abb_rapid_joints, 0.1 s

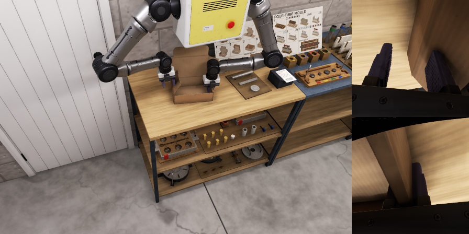R joints -21 27 -67 115 -9 -82 82, 31 -79 30, 0 0 -100, -21 -98 0, 9. L joints -7 52 -72 135 12 -75 65, 84 173 109, -4 -16 -99, -20 -97 16, 49. Torso joints 756. Base. Camera -1050 548 1153, 62 -23 -75, -34 -94 1
T_ROB_R: MoveAbsJ [-20.7,27.4,-66.7,115.3,-8.8,-82.4,82.5], vmax, fine, tool0;
T_ROB_R: g_MoveTo 9.1;
T_ROB_L: MoveAbsJ [-7.0,52.0,-71.7,134.9,11.5,-74.5,65.2], vmax, fine, tool0;
T_ROB_L: g_MoveTo 49.3;
Set_torso [755.6];
Set_base [0.0,0.0,0.0];

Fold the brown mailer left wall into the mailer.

T_ROB_R: MoveAbsJ [-20.7,27.5,-66.8,115.3,-8.9,-82.1,82.4], vmax, fine, tool0;
T_ROB_R: g_MoveTo 0.0;
T_ROB_L: MoveAbsJ [-7.1,43.7,-74.0,131.7,5.4,-85.5,66.4], vmax, fine, tool0;
T_ROB_L: g_MoveTo 39.7;
Set_base [0.0,-0.2,0.0];
